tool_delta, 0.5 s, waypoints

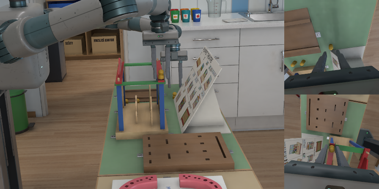R 54 436 1562, 0 100 0, -100 0 -1, 34. L 134 615 2003, 0 96 -27, 100 0 1, 42. Base. Camera 660, -1 31 95, 100 4 0

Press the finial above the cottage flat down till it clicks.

R500501466500500500500 L500500500 B500500500
